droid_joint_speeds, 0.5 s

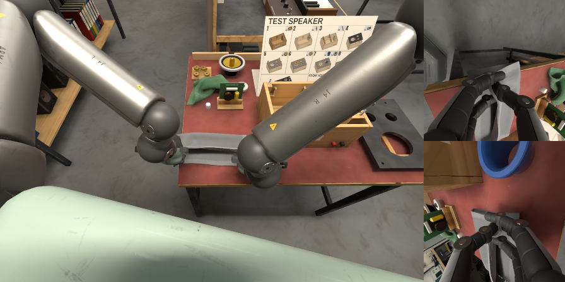R joints 110 -3 -131 131 -62 -43 31, 437 -28 842, 59 11 -80, -79 -14 -60, 0, tips 0 -2 142, 23 -7 142, 0 14 150, -23 -6 142. L joints 104 32 -129 144 -74 -40 29, 399 205 840, 44 8 -90, 88 15 45, 0, tips 0 3 144, 23 9 142, 0 -13 149, -23 6 143. Torso joints 690. Base. Camera 122 16 1402, 52 12 -85, 23 -97 0

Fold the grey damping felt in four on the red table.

[-0.01, 0.02, 0.02, 0.02, 0.02, 0.05, -0.03, 1.00, 0.000, 0.000, 0.000, 0.000, 0.000, 0.000, 0.000, 0.000, 0.000, 0.000, 0.000, 0.000, 0.03, 0.16, 0.09, -0.06, 0.13, 0.35, -0.29, 1.00, 0.000, 0.000, 0.000, 0.000, 0.000, 0.000, 0.000, 0.000, 0.000, 0.000, 0.000, 0.000, 0.000, 0.000, 0.000, 0.000]
